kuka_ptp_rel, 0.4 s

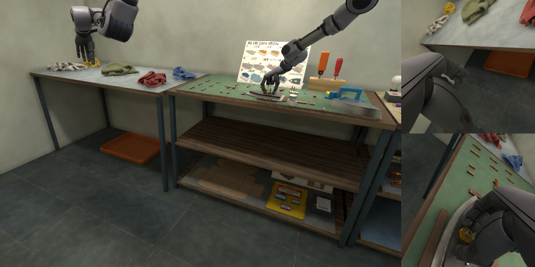R joints -53 36 111 42 -19 -23, 167 -385 834, 0 -1 -100, 91 41 0, 30, tips 15 24 124, 22 69 125, 5 69 125, -11 40 66, -27 38 59. L joints 21 21 80 23 -65 -4, 592 425 985, 0 0 -100, -100 0 0, 96, tips 15 12 123, 26 -105 124, 5 -106 125, -16 -106 122, -40 -102 103. Torso joints 611. Base. Camera -694 491 1141, 80 -43 -43, -47 -88 1

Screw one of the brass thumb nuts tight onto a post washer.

R: PTP_REL {A1 8.19, A2 10.51, A3 -4.21, A4 36.20, A5 -21.34, A6 -51.96}
R: GRIP(29.9)
